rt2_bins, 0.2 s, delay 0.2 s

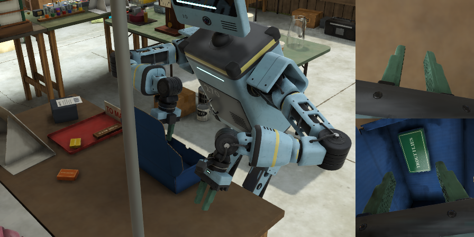R 403 17 124, 21 2 -98, -97 -10 -22, 58. L 494 393 115, 42 0 -91, 0 -100 0, 28. Base. Camera 1093 1191 956, -48 -74 -48, -83 55 -2

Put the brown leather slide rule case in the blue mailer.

0 137 86 121 122 131 91 130 128 128 128 128 128 128 189 128 128 128
